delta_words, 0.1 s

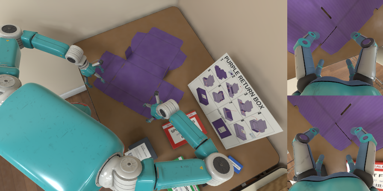R 46 957 238, -29 94 18, 80 34 -49, 101, tips 0 -57 123, 56 0 123, 0 57 123, -56 0 123. L -282 958 438, 29 94 -18, 81 -34 -49, 100, tips 0 56 123, 56 0 123, 0 -57 123, -56 0 123. Base. Camera 1018, -1 94 33, 100 1 0

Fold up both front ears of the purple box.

R left 1 down 3 tipnear 1 open 1t500500500i500500500m500500500r500500500 L down 3 near 1 tipleft 1 open 1t500500500i500500500m500500500r500500500 B500500500
